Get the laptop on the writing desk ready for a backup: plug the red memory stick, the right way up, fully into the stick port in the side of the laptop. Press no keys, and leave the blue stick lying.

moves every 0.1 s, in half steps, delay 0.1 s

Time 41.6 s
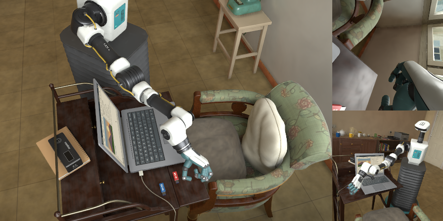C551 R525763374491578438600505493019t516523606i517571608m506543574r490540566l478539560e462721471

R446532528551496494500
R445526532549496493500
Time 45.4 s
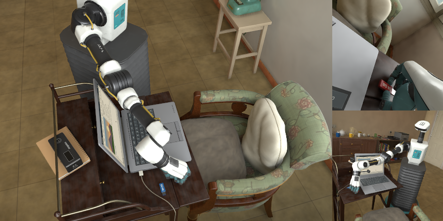C551 R511776385500598483600500497004t518533605i518561607m506543571r490540563l479539557e453717463

R495488507m500500497r500500497l500500498
R497482508t500510495i502488494m500500497r500500497l500500498
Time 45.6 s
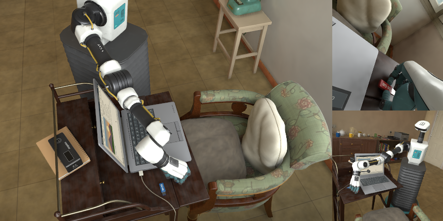C551 R510776385500599483600500497004t519533606i521560608m506543568r490540561l479539555e452718463

R507474507496500502500t499509496i499490495m500500497r500500497l500501498
R520466509492500504500t499505498i498494497m500500497l500501498
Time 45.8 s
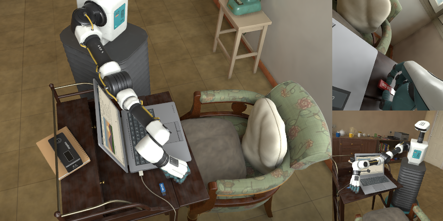C551 R511774385499598482600500497004t518533606i519560608m506543567r491540559l479540554e452719463

R540458513487500505500m500500497r500501498l500501498
R553452518479498505500l500501498
